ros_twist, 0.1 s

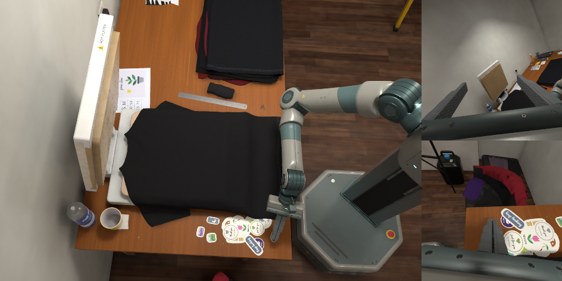R 526 -214 49, 53 36 -77, 55 -83 -1, 2. L 499 13 796, 14 -99 -7, -92 -10 -38, 128. Camera 905 -225 1516, -29 -28 -91, -74 67 3

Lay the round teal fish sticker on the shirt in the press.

right_twist: {linear: {x: 0.008, y: -0.026, z: 0.126}, angular: {x: -0.03, y: -0.03, z: -0.04}}
right_gripper: {position: 0.000}
left_twist: {linear: {x: 0.000, y: 0.000, z: 0.000}, angular: {x: 0.00, y: 0.00, z: 0.00}}
left_gripper: {position: 0.128}
